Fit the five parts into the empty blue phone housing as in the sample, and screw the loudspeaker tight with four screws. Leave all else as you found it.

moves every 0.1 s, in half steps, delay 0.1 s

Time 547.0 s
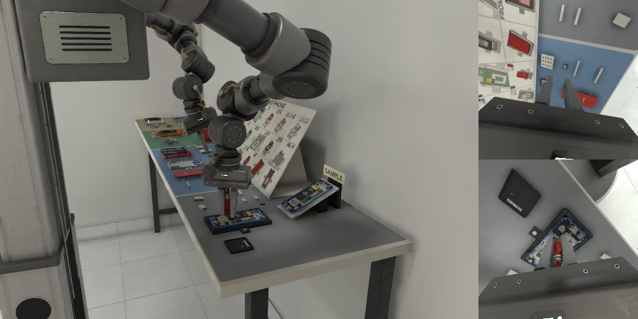C516 R496597457500600500400500503015e531500416 L480574535532594515410535475022e451479584

R501500498500368500500e501486510
R500500500498368499500e501498503
R500500500498368499500e498504499
R500500500500370500500e499500502
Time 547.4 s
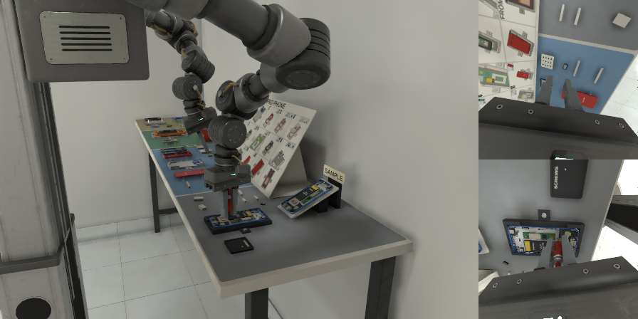C516 R496597457500600500435500424015e532498418 L480574535532594515410535475022e451479584

R500500500500370500500e499502497
R500500500500370500500e501502498
R500498500500368500500e499498502
R500500500500368500500e500500500
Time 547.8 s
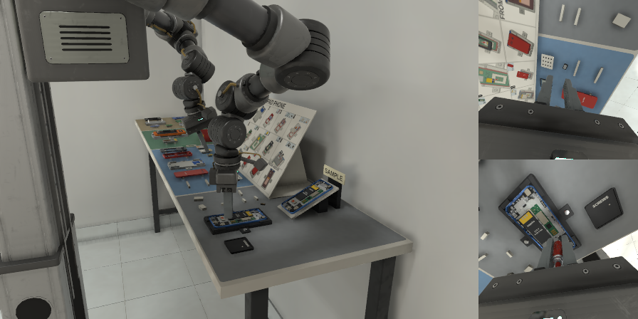C516 R496597457500600500518500402015e532498418 L480574535532594515410535475022e451479584

R500500500500370500500e500500500
R500500500500370500500e498506499
R500498500500368500500e500502500
R498500499500368500500e501496503
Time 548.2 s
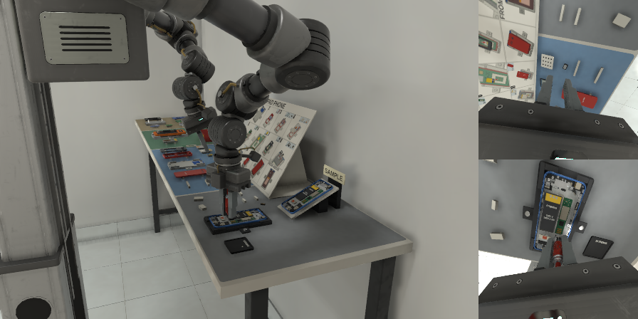C516 R496596457500600500588500452015e532498418 L480574535532594515410535475022e451479584

R498500499500378500500e498502499
R500500500500418500500
hold
R500502500e499508497
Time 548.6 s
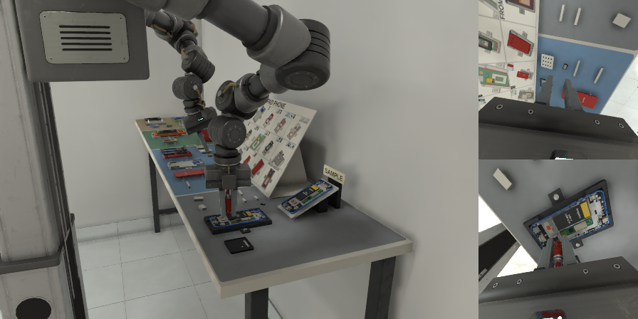C516 R496597457500600500598500519015e532498418 L480574535532594515410535475022e450479584

R500504500500510500500
R500506500500550500500
R501502498500594500500e496520488
R501502498500622500500
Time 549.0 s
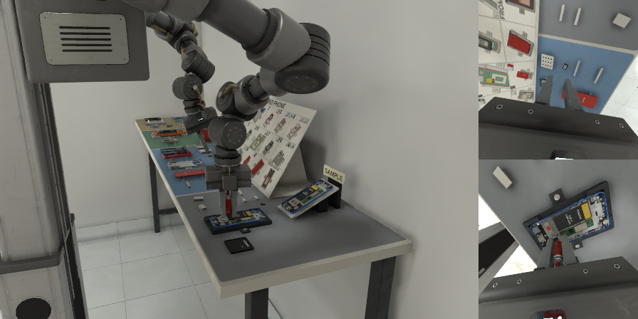C516 R496597457500600500600500500015e531501416 L480574535532594515410535475022e451479584

R501502498500632500500
R500502500500632500500e496518491
R500502500500630500500e498510496
R500502500500630500500e499500502
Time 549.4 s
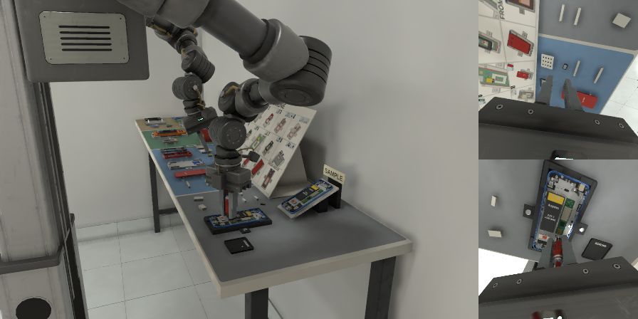C516 R496597457500600500563500423015e530505413 L480574535532594515410535475022e451480584

R500502500500630500500e498502499
R500502500501630498500e500500500
R498502499501630498500e500500500
R498502499500632500500e499504497
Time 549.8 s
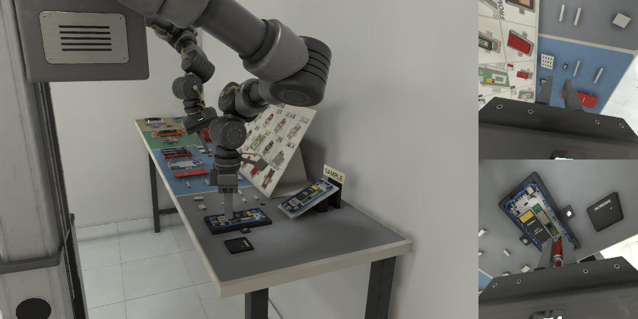C516 R496597457500600500480500402015e530505413 L480574535532594515410535474022e451480584

R498502499502632501500e500498500
R500502500502632501500e501502498
R500502500502630501500e500500500
R500502500500632500500e500502500
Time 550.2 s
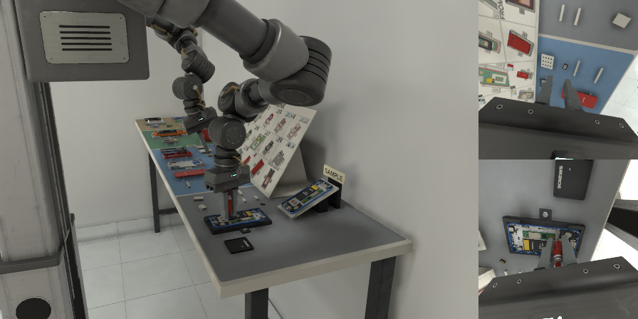C516 R496597457500600500411500454015e530505413 L480574535532594515410535475022e451480584

R498502499500632500500e498502499
R498502499500632500500e499508494
R498502499502624501500e497514489
R500502500502582501500
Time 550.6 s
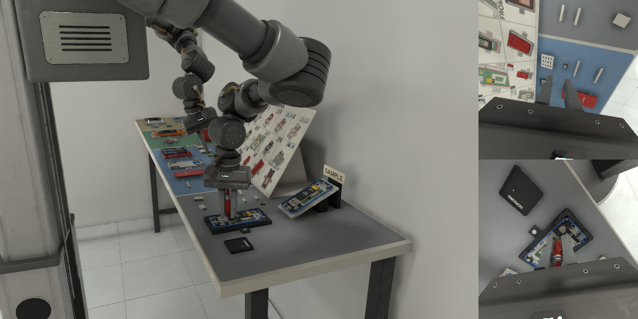C516 R496597457500600500408500540015e530506413 L480574536532594515410535474022e450480584

hold
R500502500500506500500
hold
hold
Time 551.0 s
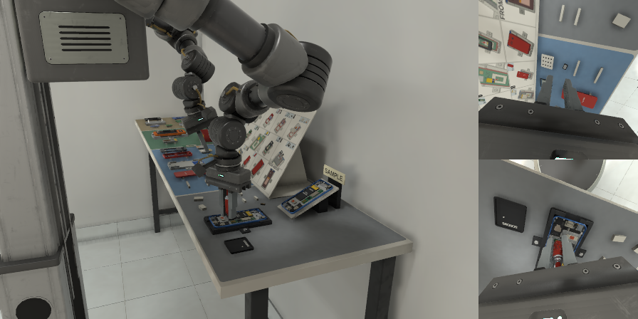C516 R495597457500600500422500562015e530507412 L480574535532594515410535475022e450479584

R500498500
R500496500500490500500
R500496500500450500500
R500496500500404500500
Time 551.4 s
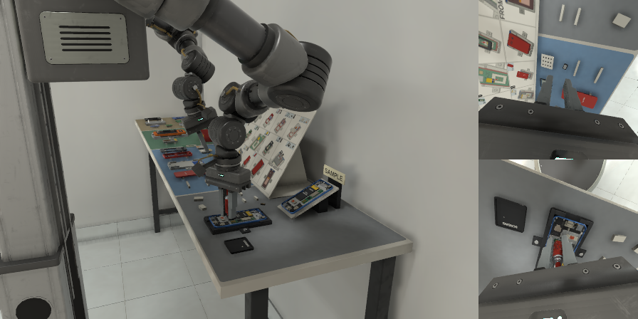C516 R496597457500600500419500558015e530506412 L480574535532594515410535475022e450480584

R500498500500376500500e510462522
R501500498498370499500
R501500498498370499500
R500498500499368502500
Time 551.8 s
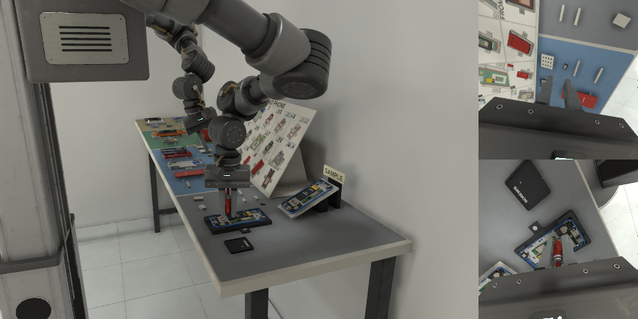C516 R496597457500600500402500480015e531500417 L480574535532594515410535474022e451480584

R500498500499370502500e502484508
R500498500500368500500e500500500
R500500500500368500500e499506497
R500500500500368500500e500500500
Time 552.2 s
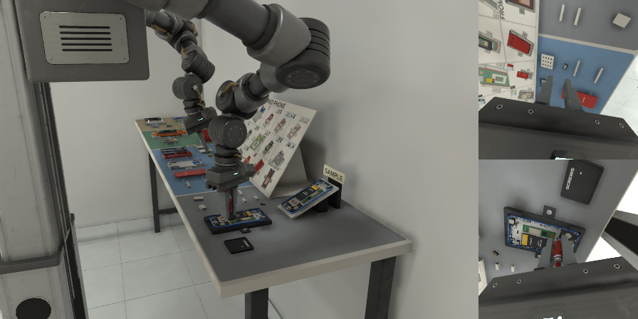C516 R496596457500600500453500412015e532498418 L480574535532594515410535474022e451480584

R500500500500368500500e500500500
R500500500500370500500e500500500
R500500500500370500500e498504499
R500500500500370500500e498502499
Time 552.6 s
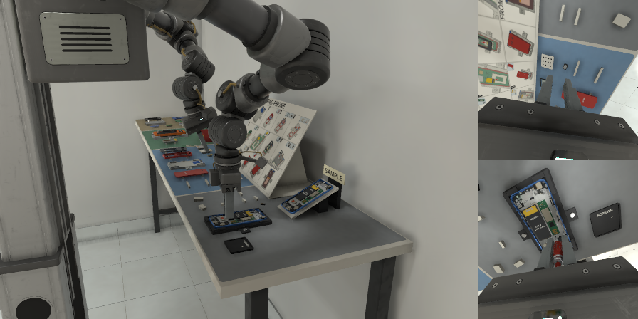C516 R496597457500600500540500408015e532498418 L480574535532594515410535475022e451480584

R498500499500368500500e501496503
R498500499500368500500e500500500
R500498500500368500500e501502498
R500500500500378500500e500502496
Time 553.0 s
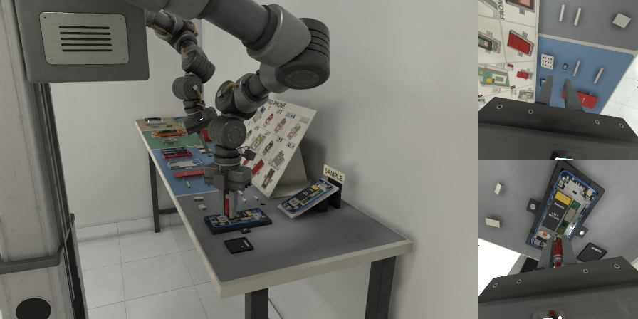C516 R495597457500600500596500473015e532498418 L480574535532594515410535475022e451480584

R500500500500418500500
R500500500500464500500
R500502500
R500504500500510500500
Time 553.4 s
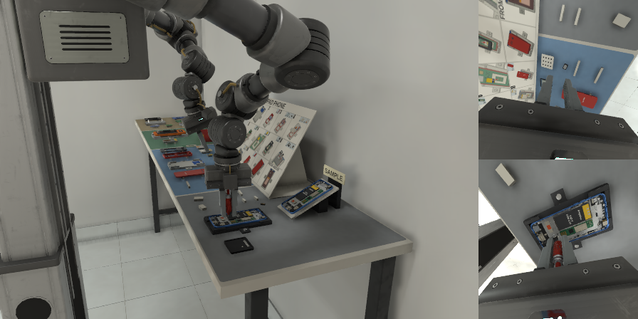C516 R496597457500600500598500520015e531498418 L480574535532594515410535474022e450479584

R500504500500550500500
R500502500500594500500
R501502498500622500500e497530482
R501502498500632500500
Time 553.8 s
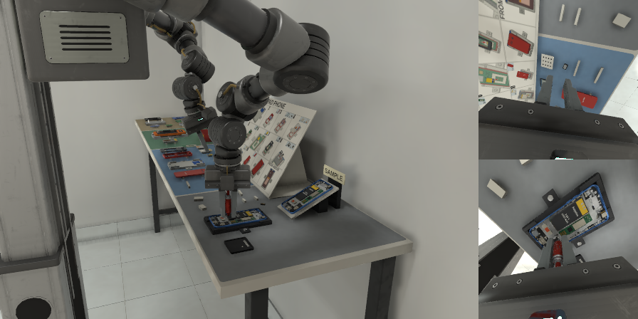C516 R496597457500600500598500479015e531502415 L480574535532594515410535474022e450479584

R501502498501632498500e494528482
R501502498501632498500e496514491
R501502498500630500500e499504497
R501502498500632500500e500500500
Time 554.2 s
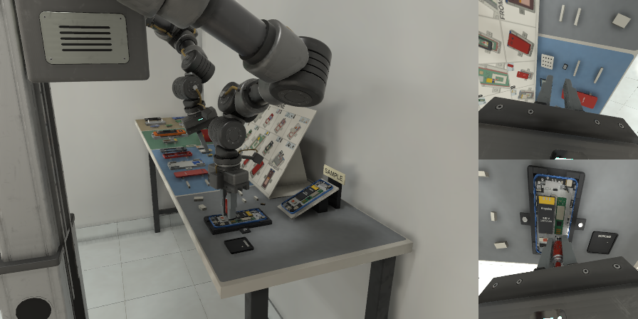C516 R496597457500600500545500411015e530505413 L480574535532594515410535475022e450480584

R499502497500632500500e501496503
R498502499500630500500e499498502
R498502499502632501500e500500500
R498502499500632500500e500500500
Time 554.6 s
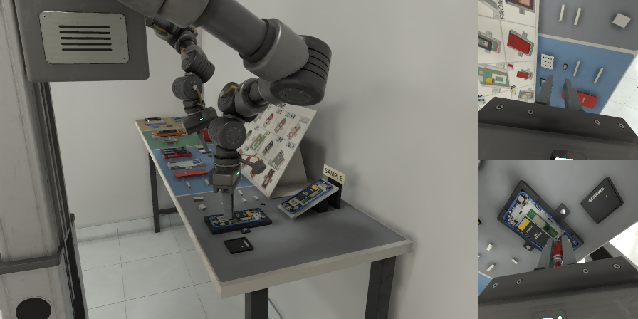C516 R496597457500600500459500409015e530505413 L480574535532594515410535475022e450479584

R498502499500630500500e499504497
R498502499500630500500e500500500
R498502499502630501500e500504496
R500502500502632501500e501500498
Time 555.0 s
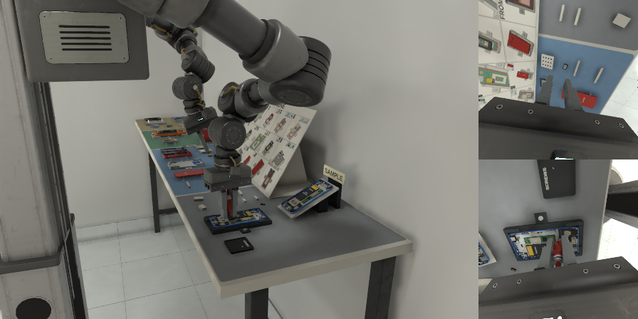C516 R496597457500600500403500475015e530505413 L480574535532594515410535475022e450480584

R500502500502632501500
R500502500500624500500e495520490
R498502499500582500500
hold
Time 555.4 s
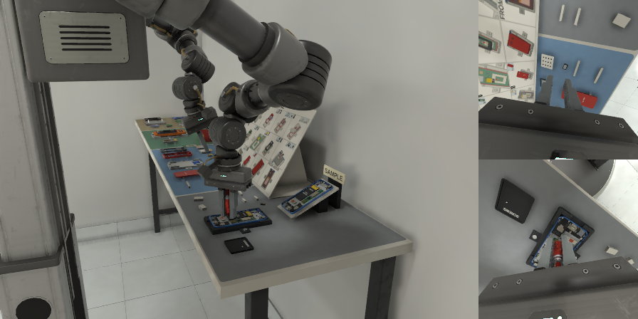C516 R496597457500600500417500556015e530508412 L480574535532594515410535475022e450480584

hold
hold
R498498499e503492502
R498496499500492500500e508478510
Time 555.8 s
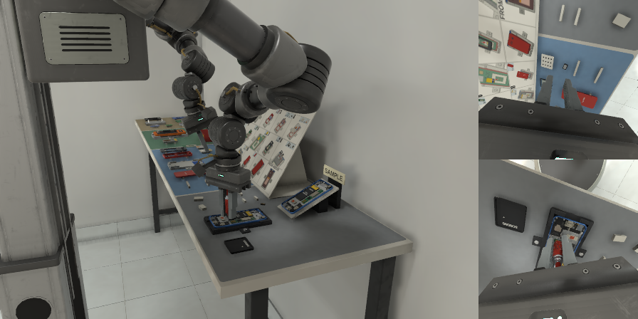C516 R496597457500600500422500562015e530508412 L480574535532594515410535475022e450480584

R500496500500450500500e511462521
R502496501500404500500
R500498500499376502500
R500500500499370502500
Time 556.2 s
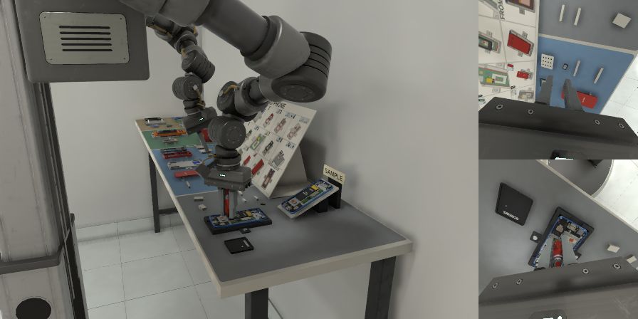C516 R496597457500600500403500525015e531501416 L480574535532594515410535475022e450480584

R501500498500370500500
R501498498500368500500e501484510
R500498500500368500500e499500502
R500500500500368500500e498508496
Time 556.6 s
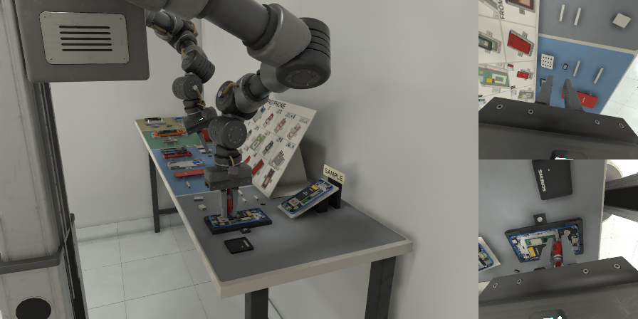C516 R496597457500600500420500440015e532497418 L480574535532594515410535475022e450480584

R500500500500368500500e499500502
R500500500500368500500e499500502
R499500502500368500500e499500502
R500500500500368500500e500500500
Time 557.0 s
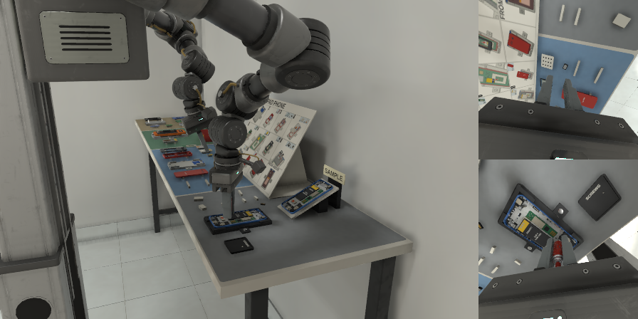C516 R496597457500600500496500400015e532498418 L480574535532594515410535474022e450480584

R500500500500368500500e499504497
R500500500500368500500e500500500
R500500500500370500500e500500500
R500498500500370500500e502496501
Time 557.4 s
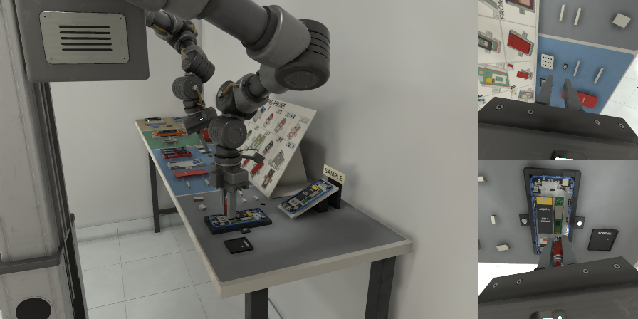C516 R496597457500600500576500435015e531498418 L480574535532594515410535475022e450480584

R498498499500370500500e500500500
R498500499500376500500e500506496
R498500499500418500500
hold
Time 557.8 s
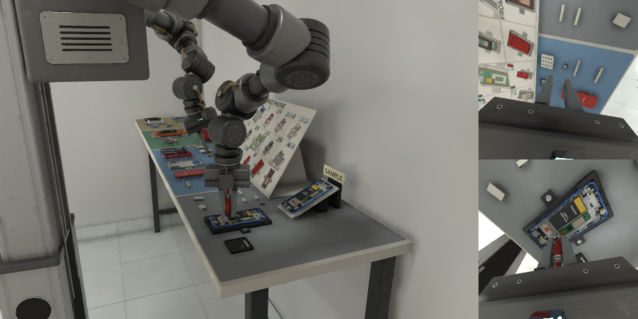C516 R495597457500600500599500513015e532498418 L480574535532594515410535474022e450480584

R500502500
R500506500500510500500
R500504500500550500500
R500502500500594500500
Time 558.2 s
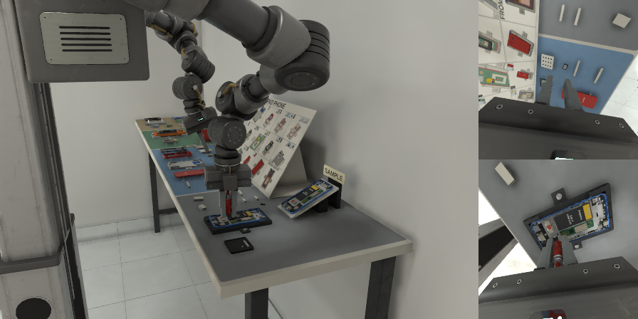C516 R495597457500600500599500515015e531499417 L480574535532594515410535475022e451480584

R500502500502622501500e495528481
R501502498501630498500
R501502498500630500500e495522485
R501502498500630500500e495516492
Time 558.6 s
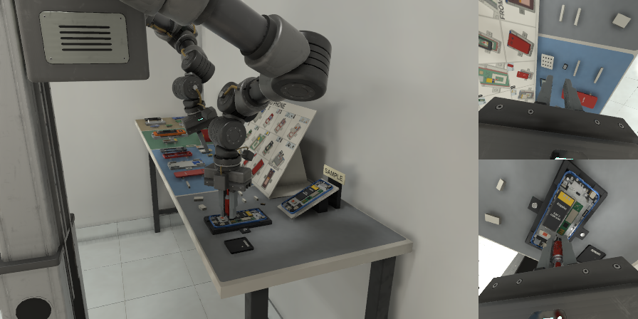C516 R496597457500600500579500439015e530505414 L480574535532594515410535475022e450480584

R501504498500632500500e501502498
R501502498500632500500e501498503
R501502498500632500500e501498503
R501502498500630500500e499498502
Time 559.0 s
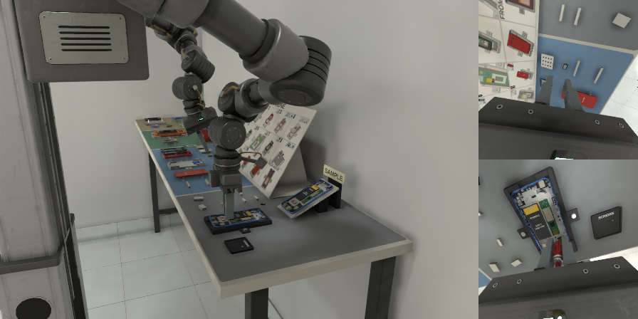C516 R496597457500600500502500400015e530505413 L480574535532594515410535474022e450480584

R501502498500632500500e498504499
R501504498500632500500e500500500
R500502500500632500500e499504497
R500502500500632500500e500500500
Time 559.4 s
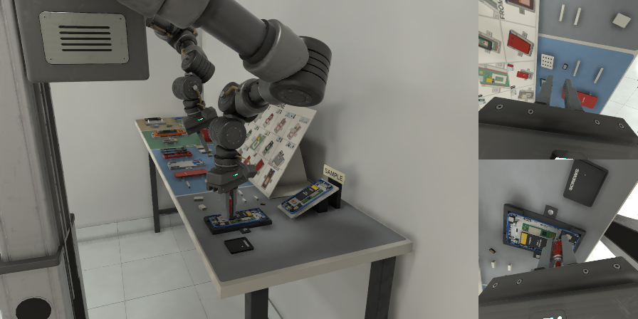C516 R496597457500600500424500435015e530505413 L480574535532594515410535475022e450480584

R500504500500632500500e500502500
R498504499500632500500e501502498
R498502499501630498500
R500502500501622498500e496516488
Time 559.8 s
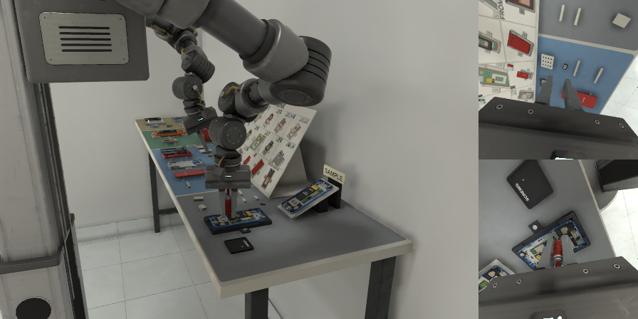C516 R496597457500600500402500519015e530506413 L480574535532594515410535474022e451480584

R501504498502582501500
R501504498
R501502498500508500500
hold
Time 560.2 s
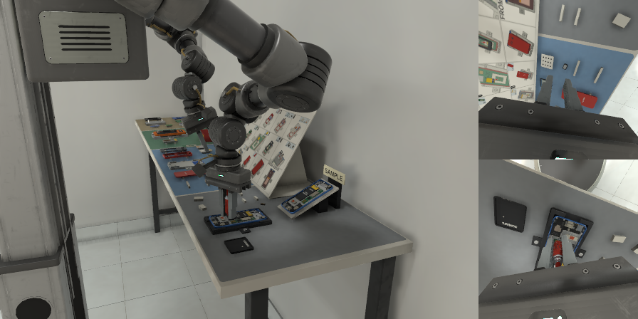C516 R495597457500600500422500562015e530508411 L480574535532594515410535475022e450480584

hold
hold
R500500500
R500496500500490500500
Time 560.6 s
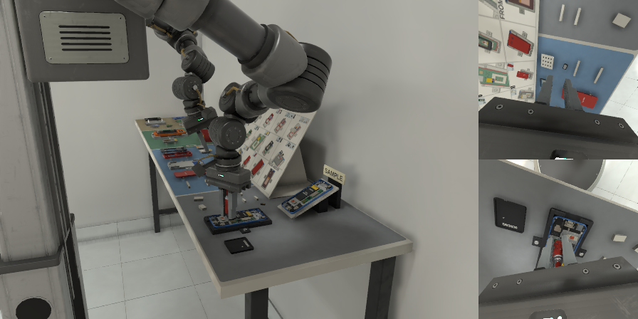C516 R495597457500600500422500563015e530508412 L480574535532594515410535475022e450480584

R500496500500448500500e507480511
R500496500500402500500
R500498500500376500500
R500498500500370500500e507462523
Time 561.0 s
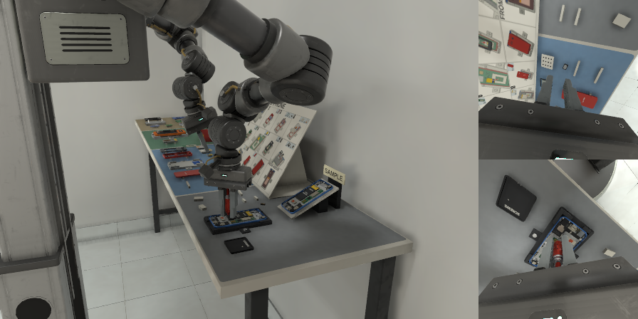C516 R496597457500600500401500514015e531503414 L480574535532594515410535474022e450480584

R500500500500368500500
R501498498498368499500e501476517
R501500498498368499500
R500500500500368500500e501496503
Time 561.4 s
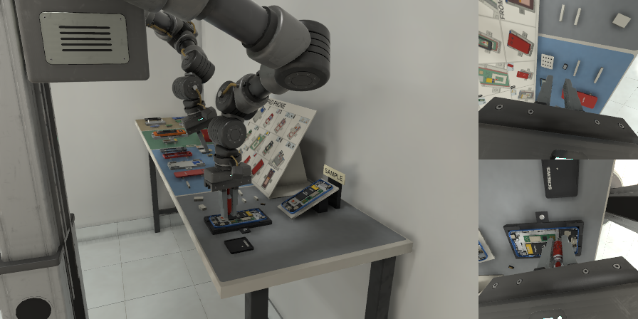C516 R496597457500600500427500432015e532498418 L480574535532594515410535475022e450480584

R500500500500368500500e500506496
R500498500500370500500e499504497
R500500500500368500500e498502499
R500500500500368500500e501494503
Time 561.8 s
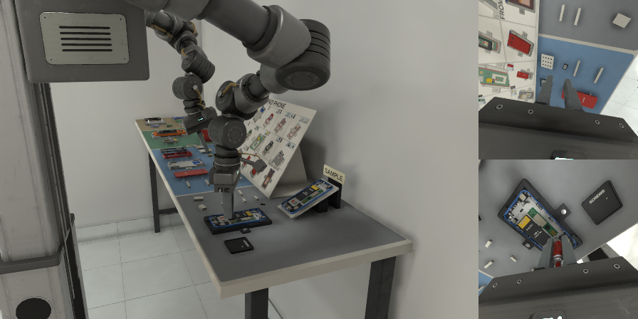C516 R496597457500600500507500400015e532498418 L480574535532594515410535475022e450480584

R500500500500370500500e499500502
R499498502500368500500e499504497
R500500500500368500500e500500500
R500500500500368500500e500502500
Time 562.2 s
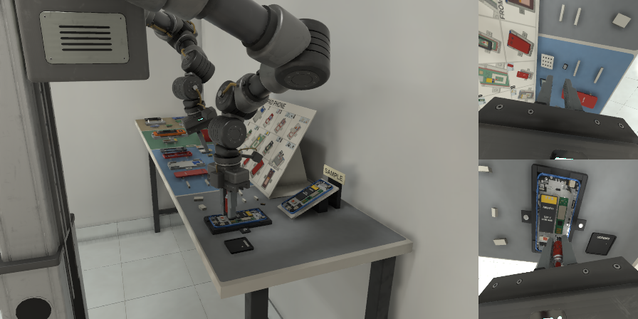C516 R496597457500600500582500443015e532498418 L480574536532594515410535474022e450480584

R500500500500370500500e499500502
R498500499500376500500e500500500
R498500499500418500500
hold
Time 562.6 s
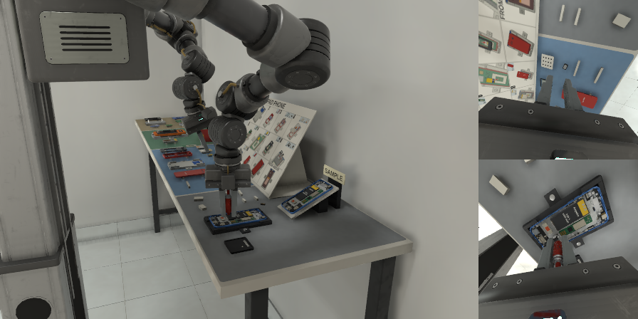C516 R495597457500600500598500517015e532498418 L480574535532594515410535474022e450480584

R500502500
R501504498500510500500
R501504498500550500500
R500502500500594500500
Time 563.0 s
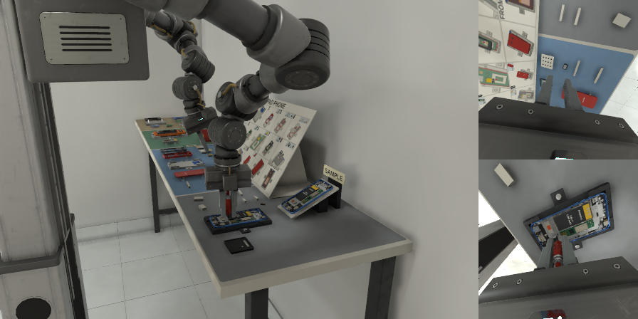C516 R496597457500600500600500508015e532499417 L480574535532594515410535475022e450480584

R500502500500622500500e494530482
R500502500500630500500
R501502498500632500500e494528482
R501504498500632500500e496516491
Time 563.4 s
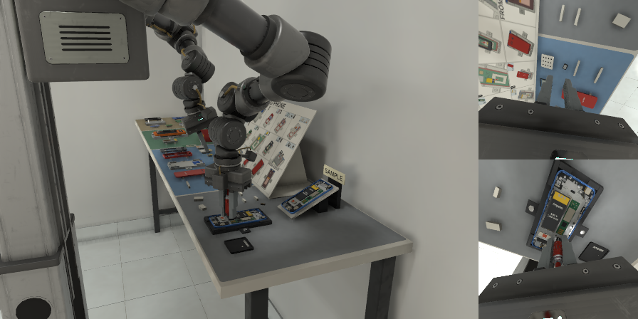C516 R496597457500600500572500430015e530504414 L480574535532594515410535475022e450480584

R501504498500630500500e498506499
R501502498500632500500e498504499
R501504498500632500500e499500502
R501504498500632500500e498504499
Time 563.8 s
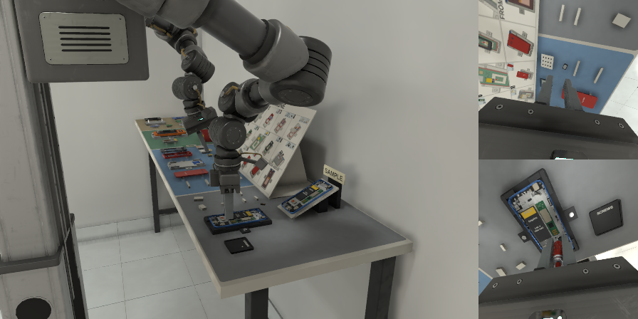C516 R496597457500600500491500400015e530505413 L480574535532594515410535475022e450480584

R501504498500630500500e499500502
R501504498500630500500e498504499
R499504497500632500500e498502499
R499504497500632500500e498502499
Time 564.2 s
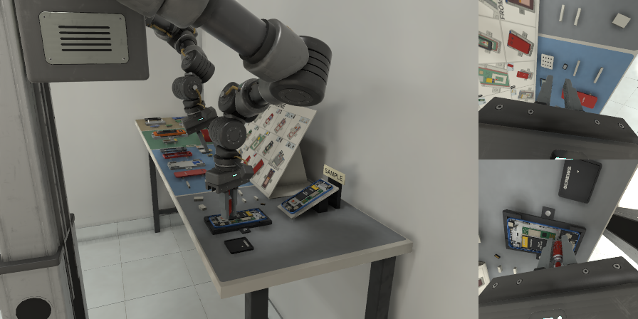C516 R496597457500600500417500444015e530505413 L480574535532594515410535475022e450480584

R499504497500632500500e498506496
R498504499500632500500e500502500
R498504499500632500500e498510496
R498504499500622500500
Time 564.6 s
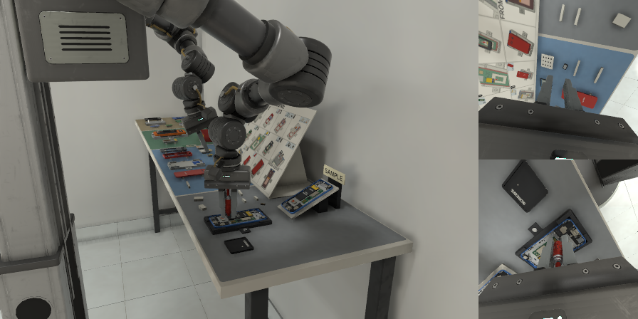C516 R496597457500600500405500530015e530506413 L480574535532594515410535474022e450480584

R498504499502582501500
hold
hold
hold
